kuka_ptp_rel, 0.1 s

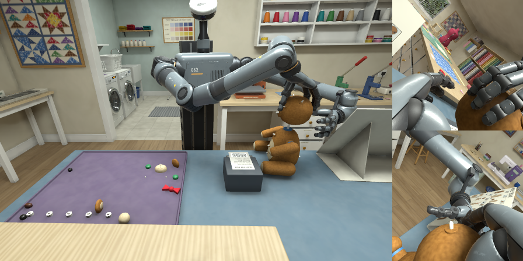R joints 72 0 -25 63 -119 88 150, 506 221 254, 1 1 -100, 6 100 1, 96, tips 16 -13 121, 29 101 124, 6 104 124, -17 95 121. L joints 12 73 -12 88 164 -68 -1, 512 276 207, -34 -94 0, -94 34 0, 96, tips 17 31 112, 31 -123 113, 6 -124 114, -20 -124 110. Torso joints 623. Base. Camera 1067 -293 469, -88 21 -42, 24 97 -2

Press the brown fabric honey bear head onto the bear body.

R: PTP_REL {A1 -0.88, A2 0.14, A3 -0.51, A4 1.35, A5 -0.13, A6 -0.02, A7 0.63}
R: GRIP(84.0)
L: PTP_REL {A1 0.03, A2 -0.03, A3 -0.02, A4 -0.05, A5 -0.02, A6 -0.03, A7 0.00}
